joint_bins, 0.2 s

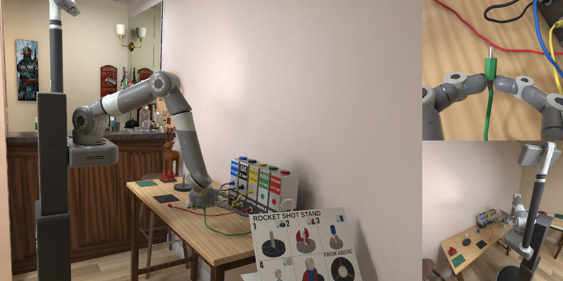R joints 48 59 -1 102 -98 -66 114, 519 -223 99, 44 61 -66, 89 -42 20, 8, tips 0 -19 159, 30 111 167, 0 12 161, -30 111 167. Torso joints 910. Base. Camera -172 -1487 622, 48 86 -15, 87 -48 5

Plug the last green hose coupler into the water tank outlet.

147 128 143 140 169 139 112 0 128 130 127 128 127 129 128 126 127 128 125 130 128 128 128 128
